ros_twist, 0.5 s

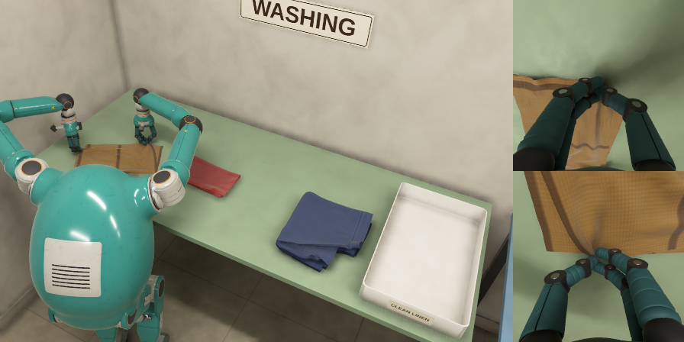R 597 -4 23, -1 5 -100, -15 99 5, 0, tips 0 -7 144, 12 4 146, -12 -2 145. L 501 276 24, -5 -2 -100, 97 24 -6, 0, tips 0 2 145, 12 -1 147, -12 1 146. Base. Camera -1011 -591 1297, 75 4 -66, 8 -100 3

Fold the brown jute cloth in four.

right_twist: {linear: {x: -0.009, y: -0.002, z: 0.062}, angular: {x: 0.00, y: 0.00, z: 0.00}}
right_gripper: {position: 0.000}
right_thumb: {thumb_x: 0.000, thumb_y: 0.000, thumb_z: 0.000}
right_index: {index_x: 0.000, index_y: 0.000, index_z: 0.000}
right_middle: {middle_x: 0.000, middle_y: 0.000, middle_z: 0.000}
left_twist: {linear: {x: -0.012, y: -0.006, z: 0.056}, angular: {x: 0.00, y: 0.00, z: 0.00}}
left_gripper: {position: 0.000}
left_thumb: {thumb_x: 0.000, thumb_y: 0.000, thumb_z: 0.000}
left_index: {index_x: 0.000, index_y: 0.000, index_z: 0.000}
left_middle: {middle_x: 0.000, middle_y: 0.000, middle_z: 0.000}
cmd_vel: {linear: {x: 0.000, y: 0.000}, angular: {z: 0.000}}
